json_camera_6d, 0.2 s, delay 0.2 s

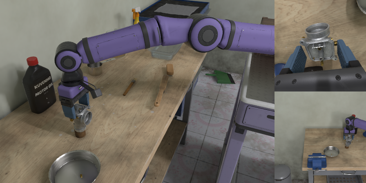R -205 55 824, 0 84 54, -39 50 -77, 70. Camera 622, -1 -84 -55
{"arm": {"position": [-0.205, 0.055, 0.824], "rotation": [0.920, 0.211, -0.330, -0.391, 0.499, -0.773], "gripper": 0.070}}

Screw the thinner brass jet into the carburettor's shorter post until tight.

{"arm": {"position": [-0.206, 0.052, 0.822], "rotation": [0.920, 0.209, -0.331, -0.392, 0.498, -0.773], "gripper": 0.070}}
